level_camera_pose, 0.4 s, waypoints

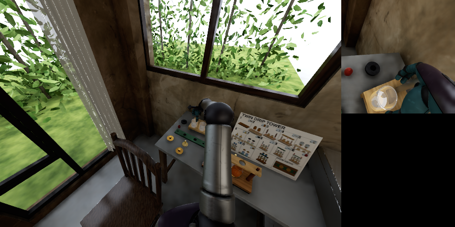R 211 626 741, 0 100 -1, -11 1 99, 67, tips 15 6 125, 23 88 126, 6 88 125, -10 40 66, -22 39 60. Base. Camera 1529, 0 62 79, 100 0 0
R553656435500600499489501599067t500500500i500500500m500500500r500500500l500500500 B500500500

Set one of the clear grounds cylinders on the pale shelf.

R553671436500600500489500599067l501501500
